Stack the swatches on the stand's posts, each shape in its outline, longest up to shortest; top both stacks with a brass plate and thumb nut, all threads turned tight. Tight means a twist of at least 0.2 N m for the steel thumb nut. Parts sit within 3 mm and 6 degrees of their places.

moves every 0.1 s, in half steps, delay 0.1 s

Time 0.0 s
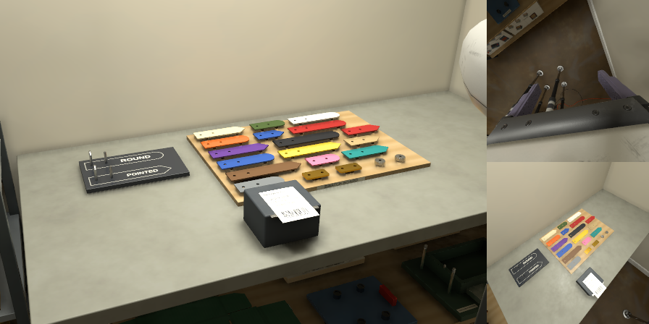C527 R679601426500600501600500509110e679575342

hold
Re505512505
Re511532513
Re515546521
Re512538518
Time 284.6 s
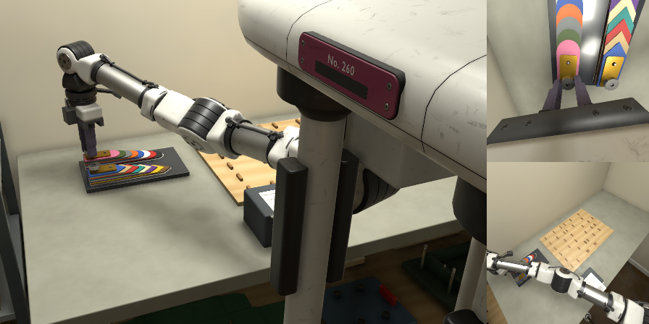C527 R408647538500600499542499409025e482608490

R499498502502588501500
R499498502502562501500
R499498502502530501500
hold
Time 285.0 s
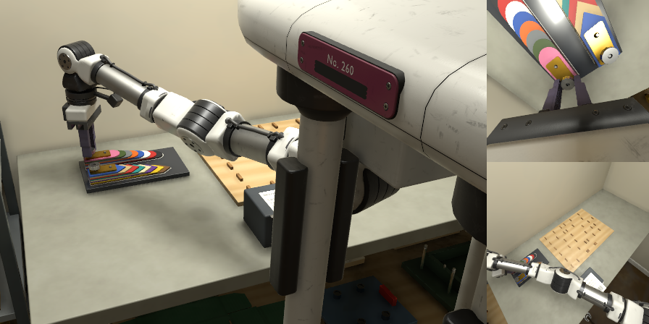C527 R408647538500600499489499401025e482609490

hold
R499498502500500500510
hold
hold
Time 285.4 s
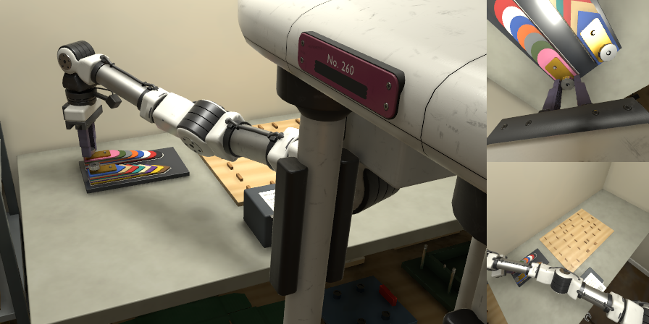C527 R408647538500600499488499401027e481608489

hold
R500502500500494500500
R500502500500470500500
R500500500500444500500
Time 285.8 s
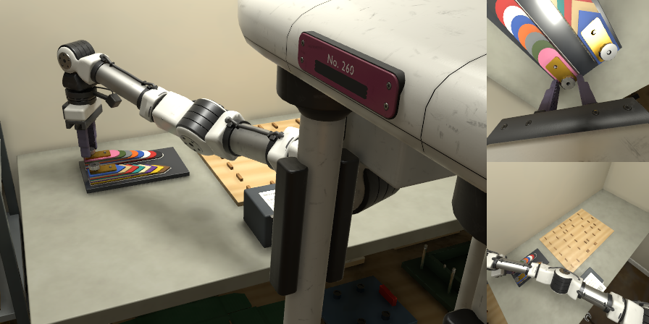C527 R408646538500600500492500400035e481608490

R500500500500416500500
R501500498500400500500
R500500500500392500500e508492508
R500500500500390500500
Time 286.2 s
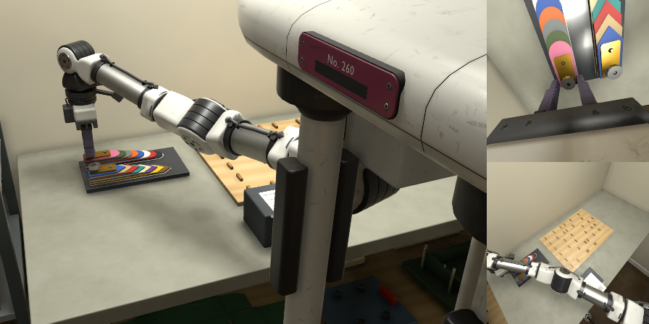C527 R408646538500600500551500414035e482608490

R502500501500390500500
R500502500498390499500
R500500500498390499500
R499498498500390500500
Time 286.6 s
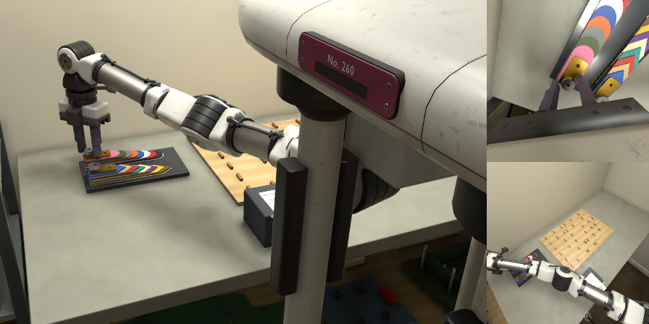C527 R408647539500600500597500475035e483606491

R500500500500390500500
R500502500500390500500
R500500500500390500500
R500500500500390500500
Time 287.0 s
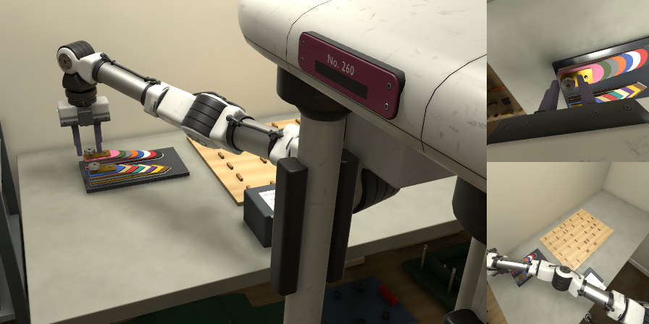C527 R408646538500600500586500551035e484606492

R500500500498390499500e505486504
R500500500498390499500
R502500501500392500500
R500500500500390500500
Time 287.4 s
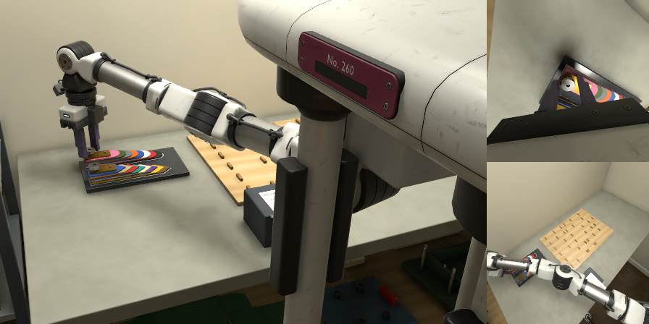C527 R408646538500600500524500597035e485604493

R500500500500390500500
R500498500500390500500
R500500500500390500500
R500500500500390500500
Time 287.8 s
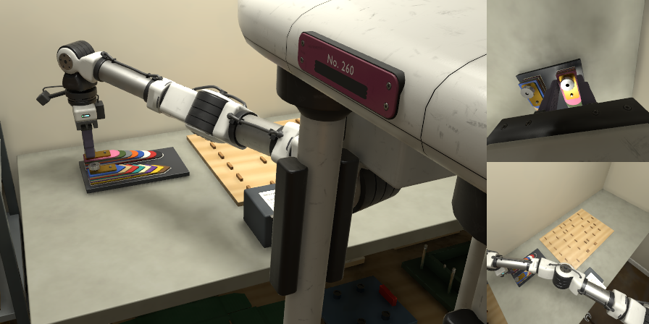C527 R408646538500600500448500586035e485604493

R500500500500390500500
R500500500500390500500
R500500500498390499500
R500500500498394499500e504488501
